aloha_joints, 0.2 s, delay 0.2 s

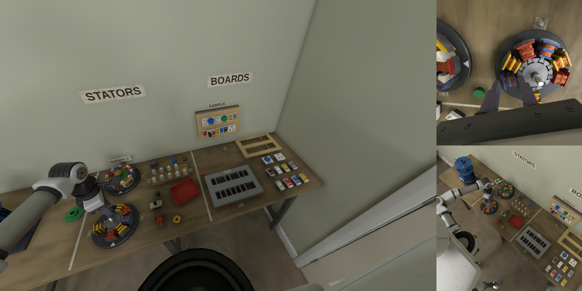R joints -88 91 98 104 90 82 54, 638 295 57, 0 0 -100, -94 -34 0, 34. Torso joints 623. Base. Camera 249 -26 640, 69 -23 -68, -32 -95 0
[-1.542, 1.597, 1.702, 1.817, 1.573, 1.436, 0.949, 0.31, 0.623, 0.000, 0.000, 0.000]

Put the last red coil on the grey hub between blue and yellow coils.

[-1.564, 1.641, 1.622, 1.908, 1.518, 1.507, 0.899, 0.31, 0.627, 0.000, 0.000, 0.000]
